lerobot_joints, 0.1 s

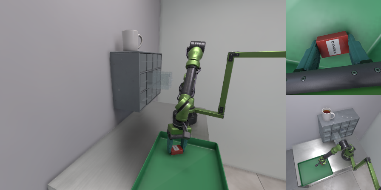R joints -26 28 -14 118 -6 38 136, 365 74 22, 5 -7 -100, 70 -71 8, 57. Camera 869 240 440, -78 -55 -29, -57 82 0
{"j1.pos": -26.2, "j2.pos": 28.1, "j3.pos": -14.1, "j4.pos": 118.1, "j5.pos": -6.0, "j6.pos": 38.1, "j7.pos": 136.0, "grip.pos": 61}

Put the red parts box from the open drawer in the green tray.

{"j1.pos": -26.3, "j2.pos": 28.1, "j3.pos": -14.1, "j4.pos": 118.1, "j5.pos": -6.0, "j6.pos": 38.1, "j7.pos": 136.0, "grip.pos": 75}
